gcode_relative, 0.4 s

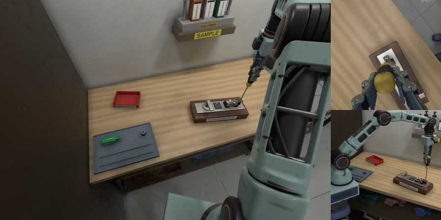R 657 -120 266, 2 -5 -100, -100 -8 -2, 31. Base. Head 12 51. Camera -7 151 736, 62 13 -78, 21 -98 0

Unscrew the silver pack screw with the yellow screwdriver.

G91 G1 X-3.2 Y-2.4 Z0.1 A-0.2 B0.1 C47.4 S0.3
